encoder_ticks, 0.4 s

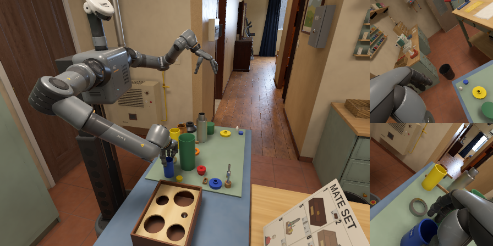R joints 34 95 -73 104 -39 42 80, 409 -293 103, 0 3 -100, 17 99 3, 55, tips 17 12 124, 27 84 125, 6 82 124, -13 40 67. L joints 42 60 -21 125 53 -96 51, 567 215 376, 0 0 -100, -100 0 0, 96, tips 17 13 122, 29 -106 123, 6 -107 125, -18 -107 121. Torso joints 801. Base. Camera 589 -1009 663, -12 88 -46, 99 11 -4
2432,3124,1217,3230,1603,2530,2959,55,17,12,124,27,84,125,6,82,124,-13,40,67,2524,2728,1807,3465,2654,950,2631,96,17,13,122,29,-106,123,6,-107,125,-18,-107,121,801,0,0,2048

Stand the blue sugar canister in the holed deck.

2426,3111,1214,3221,1600,2521,2952,44,17,17,124,27,79,125,6,74,124,-13,40,67,2525,2728,1806,3464,2654,950,2631,96,17,13,122,29,-106,123,6,-107,125,-18,-107,121,801,0,0,2048
